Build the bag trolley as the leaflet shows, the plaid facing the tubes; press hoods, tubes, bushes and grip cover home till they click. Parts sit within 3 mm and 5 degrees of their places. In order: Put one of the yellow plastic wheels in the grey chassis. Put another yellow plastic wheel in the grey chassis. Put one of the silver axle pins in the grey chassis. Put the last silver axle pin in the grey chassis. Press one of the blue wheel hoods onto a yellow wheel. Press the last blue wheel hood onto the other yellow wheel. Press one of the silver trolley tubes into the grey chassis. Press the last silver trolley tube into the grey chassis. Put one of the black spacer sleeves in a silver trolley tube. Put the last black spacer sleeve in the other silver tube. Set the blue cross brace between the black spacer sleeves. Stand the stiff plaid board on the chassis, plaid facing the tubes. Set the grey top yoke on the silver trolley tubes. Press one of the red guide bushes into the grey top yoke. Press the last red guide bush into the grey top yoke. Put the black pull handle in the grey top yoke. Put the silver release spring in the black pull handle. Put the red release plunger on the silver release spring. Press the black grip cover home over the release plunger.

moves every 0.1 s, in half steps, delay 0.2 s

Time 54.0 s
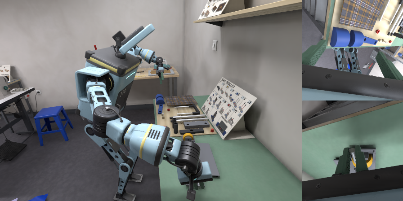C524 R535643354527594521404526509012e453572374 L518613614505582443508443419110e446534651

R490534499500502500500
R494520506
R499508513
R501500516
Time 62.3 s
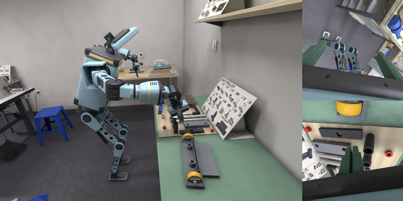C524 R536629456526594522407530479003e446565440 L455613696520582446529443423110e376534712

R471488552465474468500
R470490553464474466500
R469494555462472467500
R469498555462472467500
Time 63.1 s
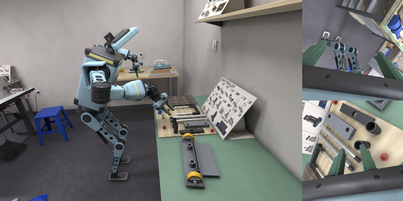C524 R523626478565576493445541428032e431566433 L455613696520582446529443423110e376534712

R471518559464472466500
R471522559464472466500e529530515
R470524557464474466500
R470526557465474468500
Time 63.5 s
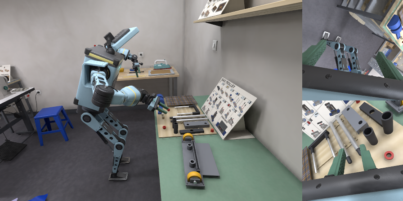C524 R516629491583555492472529409032e433571434 L455613696520582446529443423110e376534712

R473528550470476472500
R479522542478482476500
R483516530485488484500
R490510518489492490500
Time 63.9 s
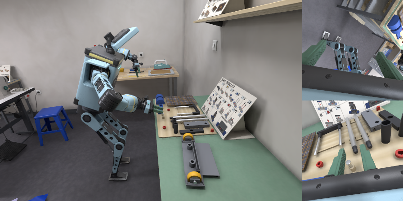C524 R510634503595532498495509400032e440580439 L455613696520582446529443423110e376534712

R496504509
R499502503499498498500
hold
hold
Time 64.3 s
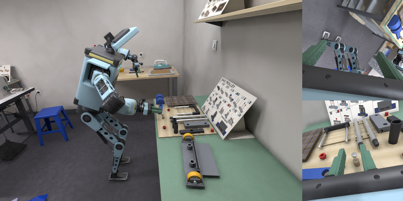C524 R508637508597524502502500400032e442584441 L455613696520582446529443423110e376534712

hold
hold
R504506500
R509516499498502501500
R514526500
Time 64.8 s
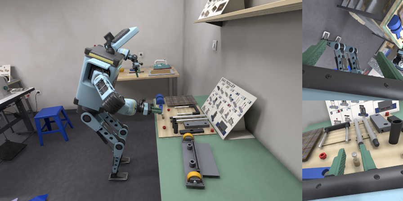C524 R508637508597524503503500400032e442585441 L455613696520582446529443423110e376534712

R520530502e520510513
R517526501
R511518502
R504510500
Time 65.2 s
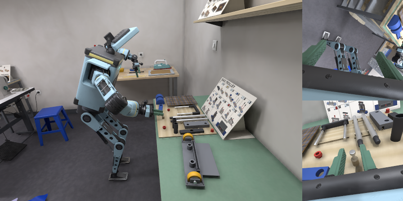C524 R511643508597525502502499400032e445587443 L455613696520582446529443423110e376534712

R502504499
hold
R500500500500500500468
hold
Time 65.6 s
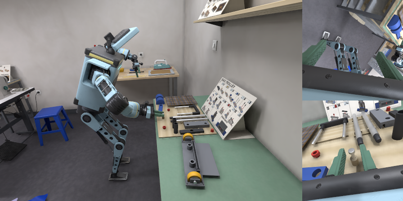C524 R512644508597525502502499400032e446588445 L455613696520582446529443423110e376534712

hold
hold
hold
hold
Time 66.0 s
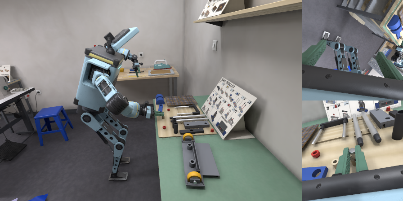C524 R512644507597525502502499400012e446588445 L455613696520582446529443423110e376534712

R500486500
R500472500
R500460500501500502500
R501456497503502501500
R506466491513512501500
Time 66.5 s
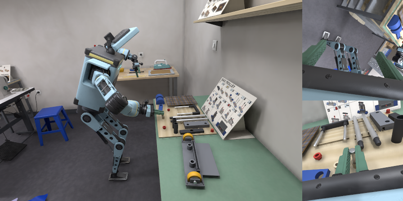C524 R512641507597525501502500400012e446586444 L455613696520582446529443423110e376534712

R511478484524522501500
R515484476533530500500e509500506
R518482469540536500500e512498507
R519480467547542499500
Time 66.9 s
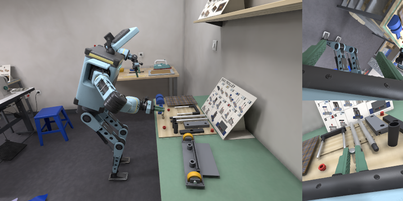C524 R514634505596526494490513401012e444584442 L455613696520582446529443423110e376534712

R519480467550544497500
R519480467551544494500
R517480468550546492500
R517480468550546489500
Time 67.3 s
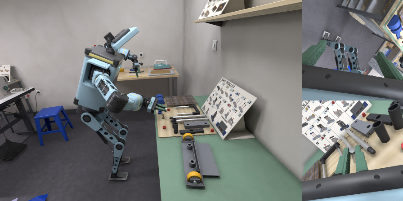C524 R518629498592530474462546420012e447585444 L455613696520582446529443423110e376534712

R516480469548546486500e516502511
R517480470547546484500
R517480470547546484500
R515484471546546483500
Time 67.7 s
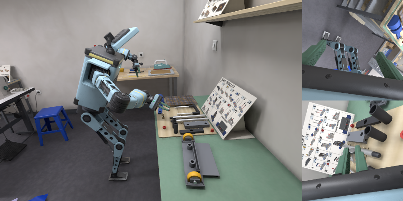C524 R522625491582535455446574459012e449586446 L455613696520582446529443423110e376534712

R513484473545548481500
R514486474544548479500
R514486474544548479500
R513488475543548478500
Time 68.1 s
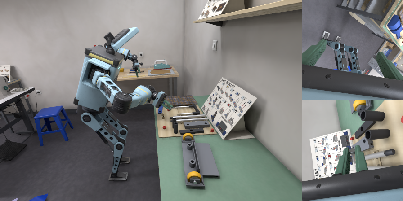C524 R525622484568543441451587507012e452588449 L455613696520582446529443423110e376534712

R514490477542548476500e515508516
R514492477540550477500e515506516
R514494477540552477500
R514498477539552475500
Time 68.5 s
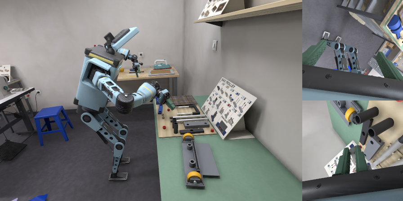C524 R528619479553553434477584549012e455591452 L455613696520582446529443423110e376534712

R512502478537552476500
R512502478537554476500
R513506480534554476500
R513510480533554477500e513512520
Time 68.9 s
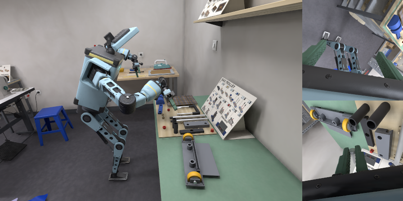C524 R531619474536564433517567573012e458594457 L455613696520582446529443423110e376534712

R513514480534554479500e512510519
R513516480534556479500e511512521
R513522483532556480500e510514522
R513528483530556481500
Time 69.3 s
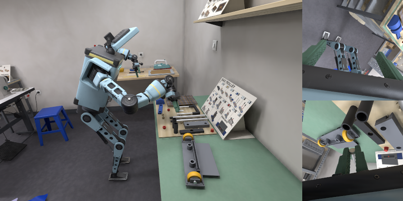C524 R534621469521576439558541571012e461597461 L455613696520582446529443423110e376534712

R513532480529556482500
R514536481528556484500
R514540481527556487500
R514546481527556487500
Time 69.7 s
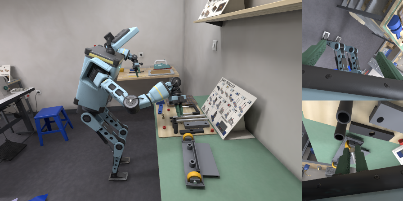C524 R537627465509587451588517545012e463600466 L455613696520582446529443423110e376534712

R511550481524554489500
R511548484521546492500
R511538488517538494500
R506526491513526494500
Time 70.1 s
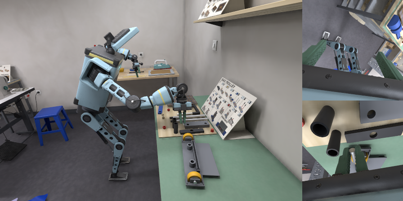C524 R540638460499595468600503506012e466602472 L455613696520582446529443423110e376534712

R504516495508516497500
hold
R502502499502502499500
R500500500
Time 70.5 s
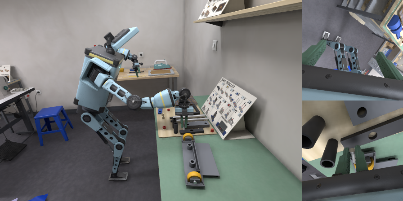C524 R541643459497597476599501489012e467602474 L455613696520582446529443423110e376534712

hold
R500500500
R504506495
R508512490
R514522484
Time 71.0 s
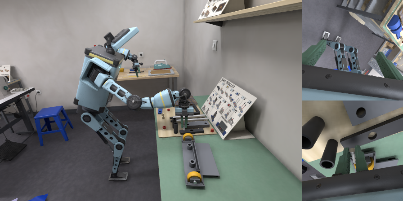C524 R541643459497597477599500488012e467602474 L455613696520582446529443423110e376534712

R517526482497498499500
R515524483
R511516488
R506508487
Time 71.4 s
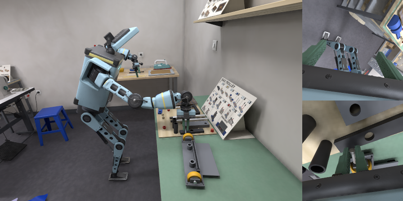C524 R544647455497597476599500489012e469600476 L455613696520582446529443423110e376534712

R500504481
R498504478
R498504478
R497504481
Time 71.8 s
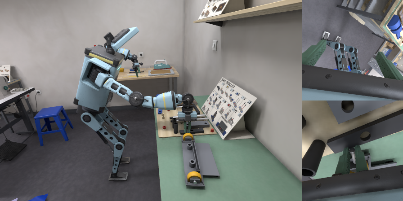C524 R545649452498597476599500489012e471598477 L455613696520582446529443423110e376534712

R496504483
hold
hold
R499504498
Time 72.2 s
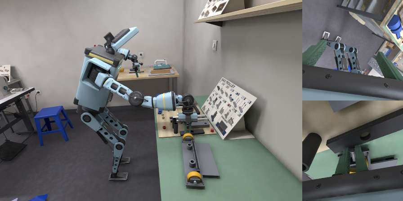C524 R545649449498597476599500489012e471597476 L455613696520582446529443423110e376534712

hold
hold
hold
R498504501500500500515
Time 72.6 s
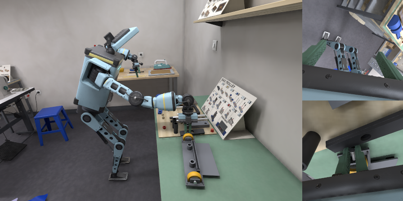C524 R545649448498597476599500489012e471596476 L455613696520582446529443423110e376534712

R498504501500500500509
hold
hold
R499504503
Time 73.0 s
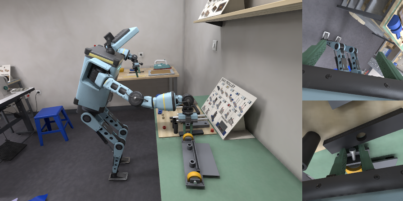C524 R545649448498597475599500489024e471597475 L455613696520582446529443423110e376534712

R501502509
R502502518
R502500522
R504500521
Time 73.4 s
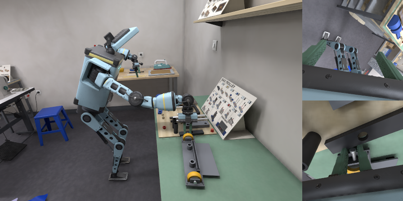C524 R545649449498597475599500489021e471597476 L455613696520582446529443423110e376534712

R503500512
hold
hold
R500498500500500500486
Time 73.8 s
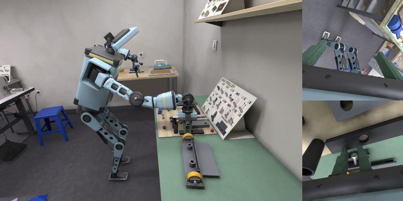C524 R546649453498597476599500489021e471598477 L455613696520582446529443423110e376534712

hold
R500500500
hold
R499500498
R498500489
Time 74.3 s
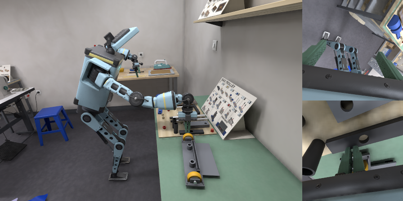C524 R546649453498597476599500489004e471598477 L455613696520582446529443423110e376534712

R497500481
R498500475
R498500475
R499500479
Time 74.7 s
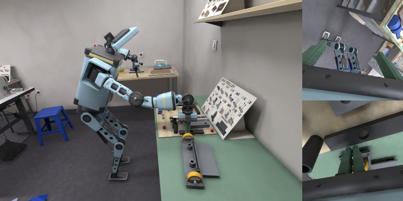C524 R545649450498597476599500489004e471598476 L455613696520582446529443423110e376534712

R499500487
R499500491
R500500496
hold
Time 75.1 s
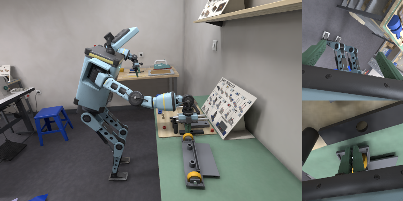C524 R545649446498597476599500489004e471596475 L455613696520582446529443423110e376534712

hold
R500498504
R500496507
R499498503
R500502496
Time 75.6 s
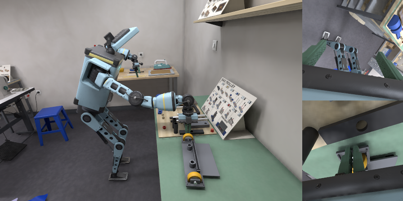C524 R545648446498597476599500489004e471596475 L455613696520582446529443423110e376534712

R499502491
R499500491
hold
hold
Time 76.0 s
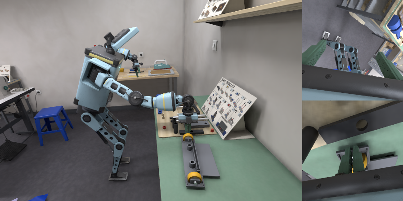C524 R545649445498597476599500489004e471596475 L455613696520582446529443423110e376534712

hold
R502496506
R501486513
R503470519500498500500e497498492
R504456526499496498500e496496490
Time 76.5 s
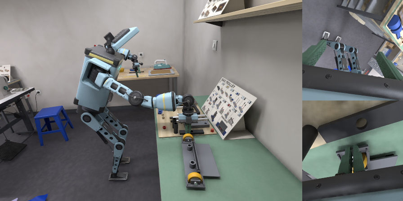C524 R545648445498597476599500489004e471596475 L455613696520582446529443423110e376534712

R507460545500488496500
R514472570501482494500
R516482589501476494500
R520478601499472491500
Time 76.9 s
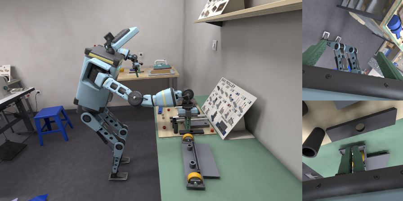C524 R546640452501597475600498494004e470596473 L455613696520582446529443423110e376534712

R514480607499470491500
R510480610500470493540
R508482609500470493540
R504482611500470493540e507510529
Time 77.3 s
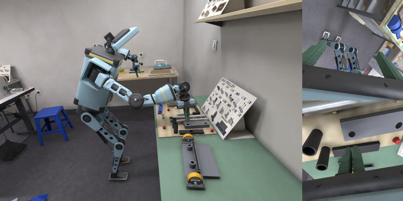C524 R550636474511596476599492514004e470601478 L455613696520582446529443423110e376534712

R500482612500470496540e508508531
R497482611500470496534e508508535
R493486611501470494500
R489488609502470496500
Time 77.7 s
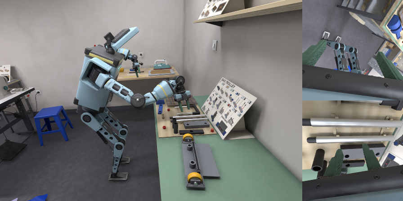C524 R551632498521596479592487536050e471604485 L455613696520582446529443423110e376534712

R484490612501470497500
R481490612499470498500
R476494608499470498500
R472494608499468498500e506502539
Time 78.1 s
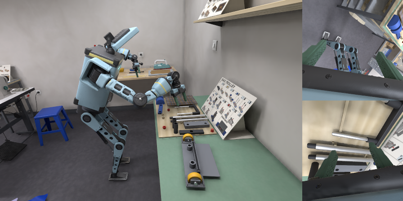C524 R549629523528595485581484556070e473607494 L455613696520582446529443423110e376534712

R468496606499468498500
R464498604497468499500
R460502604497468499500
R456504602498468501500
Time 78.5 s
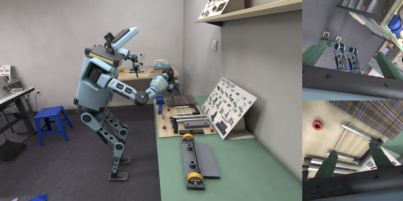C524 R543628546532594491565484574070e474607504 L455613696520582446529443423110e376534712

R451508598497466502500
R446512594495466503500
R443514589495466503500e495502541
R439518584493464504500e494500539
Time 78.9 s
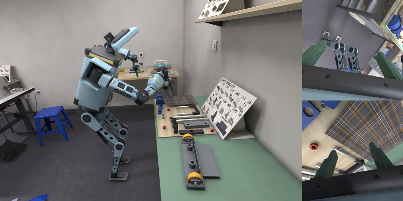C524 R533629569533594497545487588070e474609515 L455613696520582446529443423110e376534712

R436522579492464505500e491504539
R435526570490464506500
R440526555490468506500
R450524541492474505500
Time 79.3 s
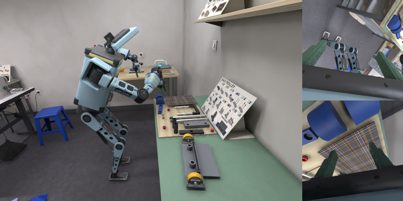C524 R520633588530595501520493598070e472609524 L455613696520582446529443423110e376534712

R465518527495480503500
R479510516497488502500
R490504506
R497502502
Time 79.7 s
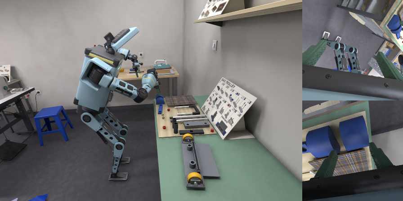C524 R509638597527596501499500600070e470611530 L455613696520582446529443423110e376534712

R500500500501500502500
R500500500
R500502500500500500500
R504510502
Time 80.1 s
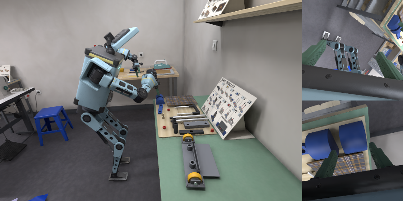C524 R508638598526597501497500600070e470611530 L455613696520582446529443423110e376534712

R505522504
R509536506
R509546506501500502500
R508540505
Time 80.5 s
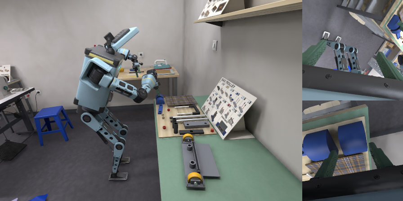C524 R508641599526597501497500600070e469612531 L455613696520582446529443423110e376534712

R506526501500500500500
R503512501
R500504500
hold
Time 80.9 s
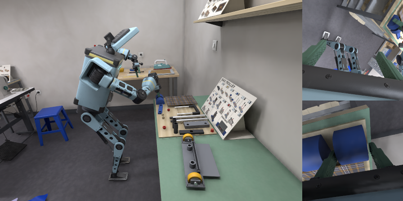C524 R510649600525597501497500600070e467614531 L455613696520582446529443423110e376534712

R500500500500500500460
R500500500500500500460
R500500500500500500460
R500500500500500500490
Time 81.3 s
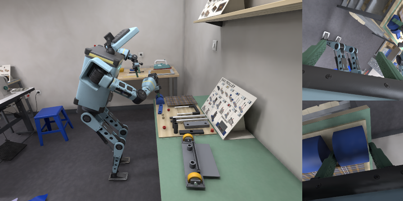C524 R510649600525597501497500600061e467614531 L455613696520582446529443423110e376534712

R500500500500500500490
R500500500500500500490
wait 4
R499486498
R500470496
R498450482
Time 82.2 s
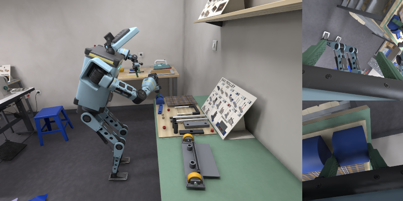C524 R510649600525597501497500600057e467614531 L455613696520582446529443423110e376534712

R495430465e523480473
R493410452500502500500e543454452
R493398440e556428436
R494398431498502501500e558412423
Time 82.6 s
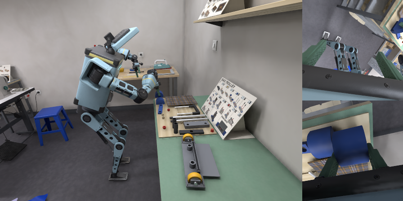C524 R509636595526597501497500600057e470611528 L455613696520582446529443423110e376534712

R494400421e551400413
R495412411499504503500e538398400
R498422400e522394386
R502442387498504501500e503398375
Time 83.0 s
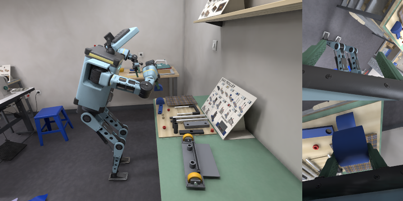C524 R508615579526597500499500600057e482594512 L455613696520582446529442424110e376534712

R506462380500504500500e482404367
R510488375501504502500e463426367
R514506373501504502500e448464377
R514526377499504503500e440502391
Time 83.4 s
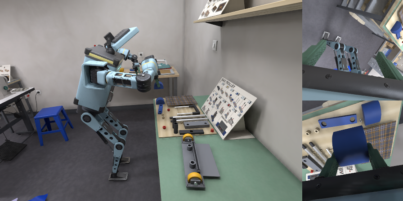C524 R508604554526596500502500600057e483572485 L455613696520582446529442424110e376534712

R514536380498504501500e434516404
R513544383499504498500e430518412
R514546384499504498500e426514421
R513550383500504500500e423520431
